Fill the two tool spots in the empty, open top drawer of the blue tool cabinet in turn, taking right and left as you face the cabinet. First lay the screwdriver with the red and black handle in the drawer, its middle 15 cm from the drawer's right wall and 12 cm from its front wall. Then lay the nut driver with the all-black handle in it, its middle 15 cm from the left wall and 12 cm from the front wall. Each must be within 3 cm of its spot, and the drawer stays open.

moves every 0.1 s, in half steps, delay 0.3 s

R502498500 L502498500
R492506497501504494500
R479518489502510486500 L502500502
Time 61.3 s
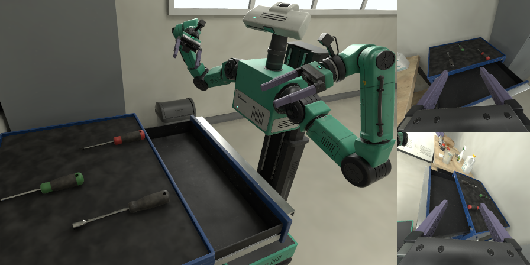C532 R488574501493535407410457490080e510619579 L544565407410542487484496599080e616605392

R468528482505514478500
R460534477507516475500
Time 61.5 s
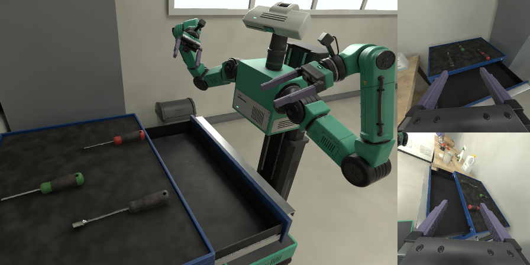C532 R488574501493535407410457490080e510619579 L544565407410542487484495599080e616605392

R461540471507518473500
R461540469507520473500
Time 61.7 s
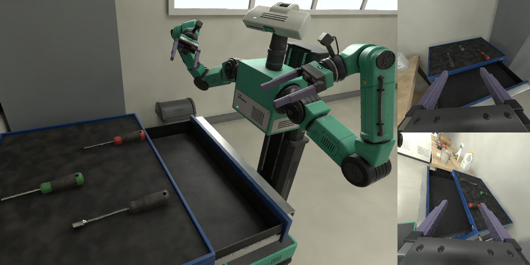C532 R486576500492536407408462493080e510619579 L544565407410542487484496599080e616605392

R464540468507522473500
R468540464507522473494
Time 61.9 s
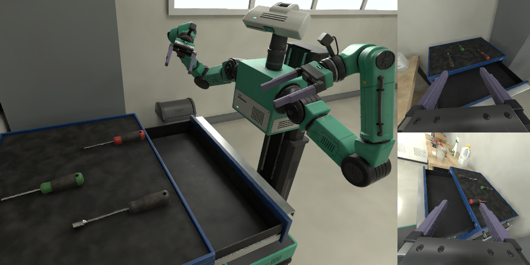C532 R480581496490541409404474499080e510618580 L544565408410542487484496599080e616605392

R470540460509522473500
R473540459511522475491
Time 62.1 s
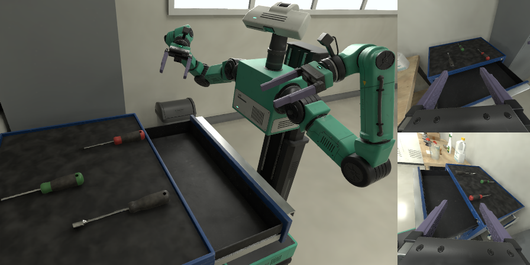C532 R477585493488544411402482504080e510616582 L544565408410542487484496599080e616605392

R478534461511520479500
R483528474508518485500e484460498
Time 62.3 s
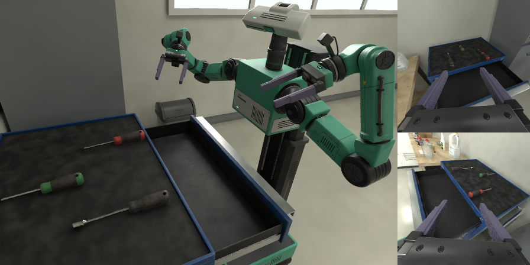C532 R472591488486549414401495513078e510612583 L544565408410542487484496599080e616605392

R485524476506516487500e462534463
R486524468506516487497e452540448
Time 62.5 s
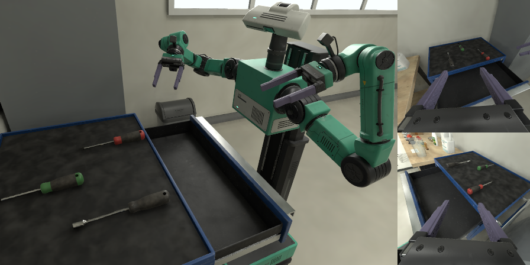C532 R469596483484555418402504521071e508604585 L544565408410542487484496599080e616605392

R485530458510522485500
R485536454514526486496
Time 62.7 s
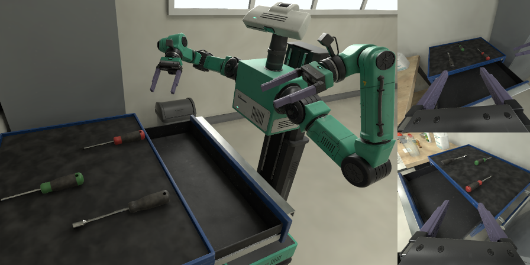C532 R467599481482558421404508528071e507598586 L544565407410542487484496599080e616605392

R488534450516528488500
R490530450515532490500
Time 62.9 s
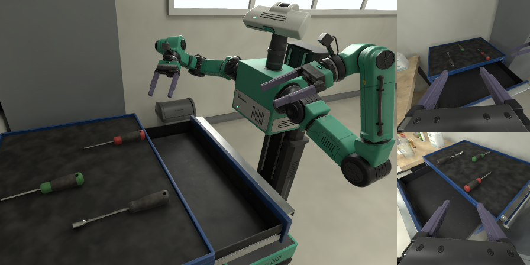C532 R466601478481560422406512532068e501603580 L544565408410542487484496599080e616605392

R489528452513534493500
R489526454512532497500
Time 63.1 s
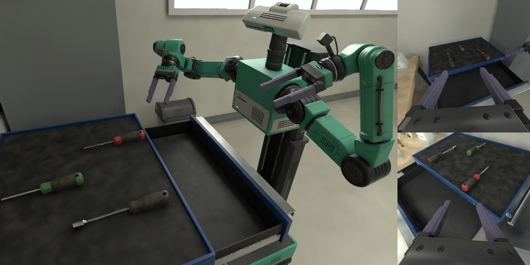C532 R464605472478566428410516542064e496605573 L544565408410542487484496599080e616605392

R487522456512534501500 L502498502
R487518458509534507500
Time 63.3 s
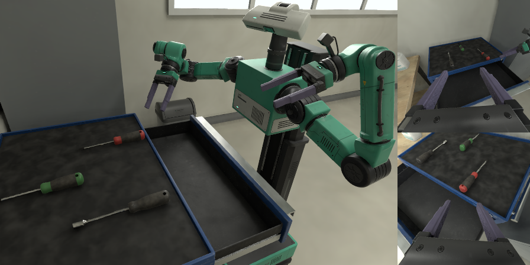C532 R462609466473571435417517553064e490605565 L544565407410542487484496599080e616605392

R486514462507534511500
R486508466505532513500
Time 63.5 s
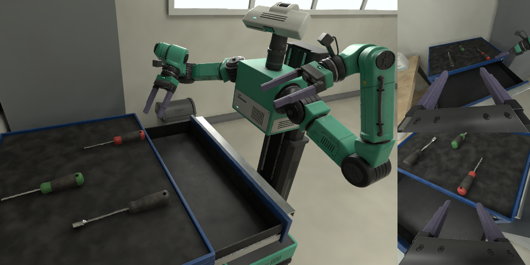C532 R461613459464575444426514566064e487605557 L544565407410542487484496599080e616605392

R484504468502530516500
R483500472500528518500
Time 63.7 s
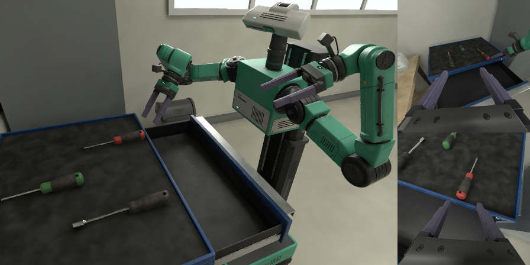C532 R459615454455576452435509576064e484604549 L544565407410542487484496599080e616605392

R486498478498522516500
R489496487498514514500e499490474
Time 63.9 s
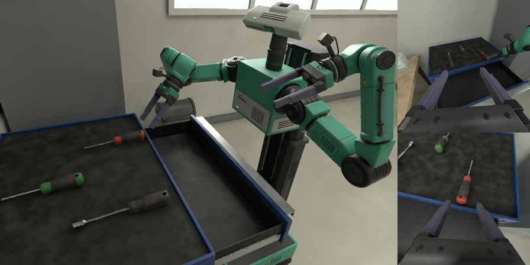C532 R458616451448575458442506581064e483602541 L544565407410542487484496599080e616605392

R494498497e499490490
hold
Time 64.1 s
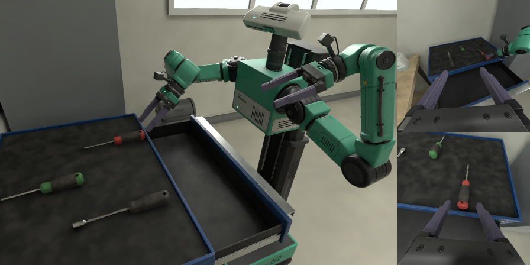C532 R455616447437570465453501588064e482601535 L544565407410542487484495599080e616605392

hold
hold
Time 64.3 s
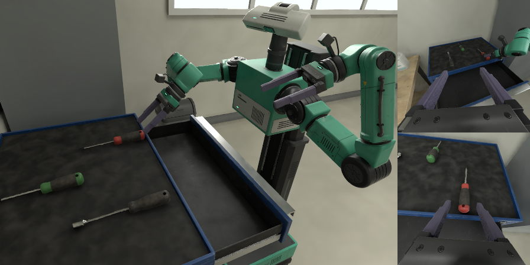C532 R454616445433567468457500590064e482600532 L544565407410542487484495599080e616605392

hold
hold
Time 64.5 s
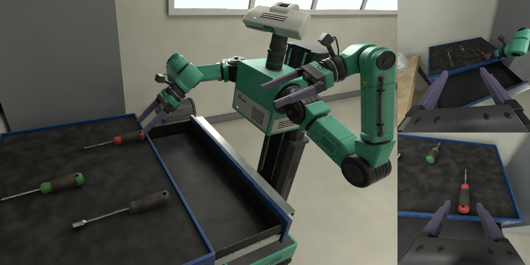C532 R454616446433567468457500590064e482600532 L544565407410542487484495599080e616605392

R502498504
hold
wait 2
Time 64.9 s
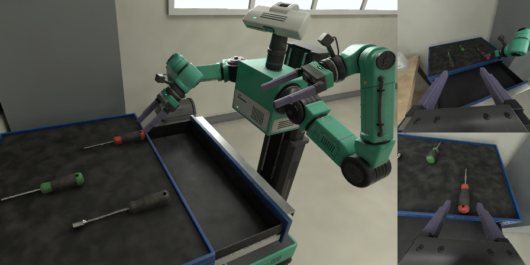C532 R454616445433567468457500590064e482600532 L544565407410542487484495599080e616605392

R490510499
R479520493
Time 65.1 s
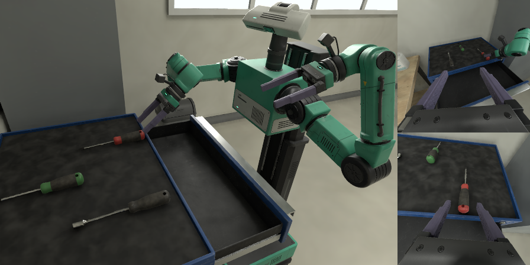C532 R454616446433567468457500590064e482600532 L544565407410542487484495599080e616605392

R471526489
R467530486
